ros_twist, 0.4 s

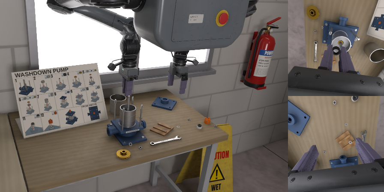R 363 -273 986, 0 -1 -100, -100 0 0, 94. L 329 22 1018, 0 0 -100, 100 0 0, 19. Base. Camera -747 577 1570, 78 -47 -42, -48 -87 9

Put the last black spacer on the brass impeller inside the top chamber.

right_twist: {linear: {x: 0.000, y: 0.000, z: 0.000}, angular: {x: 0.00, y: 0.00, z: 0.00}}
right_gripper: {position: 0.094}
left_twist: {linear: {x: 0.055, y: -0.052, z: -0.021}, angular: {x: 0.00, y: 0.00, z: 0.00}}
left_gripper: {position: 0.014}
cmd_vel: {linear: {x: 0.000, y: 0.000}, angular: {z: 0.000}}
